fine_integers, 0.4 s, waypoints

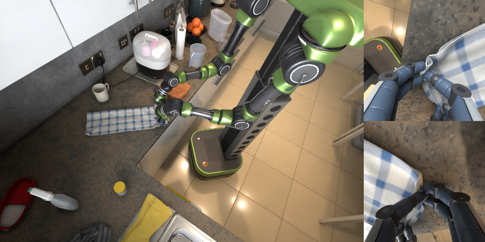R 544 -56 927, 6 6 -100, -85 -53 -8, 0, tips 0 -5 144, 12 5 146, -12 3 146. L 547 45 927, 6 -5 -100, 85 -53 7, 0, tips 0 4 145, 12 -5 147, -12 -6 146. Base. Camera 605 648 1903, -16 -52 -84, -98 17 9
54448,-5579,92726,-26822,14848,-339,0,0,-548,14445,1152,501,14625,-1151,321,14593,54742,4477,92699,26819,14919,364,0,0,443,14515,1151,-536,14658,-1152,-615,14604,0,0,0

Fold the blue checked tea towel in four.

54453,-5696,93149,-26842,14868,-316,0,0,2078,12708,1151,-1739,13387,-1151,-1897,13317,54761,4483,93201,26827,14914,306,0,0,-2280,12697,1152,1785,13334,-1151,1512,13408,-15,-73,8
